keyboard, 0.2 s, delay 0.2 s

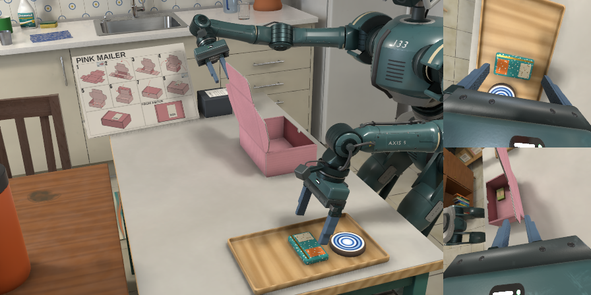R -19 494 1567, 34 69 -64, -94 21 -27, 31. L 177 644 921, -29 95 -8, -27 0 96, 109. Base. Camera 1515, -2 43 90, 100 4 0

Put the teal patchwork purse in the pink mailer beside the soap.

L> a3 f17 s2
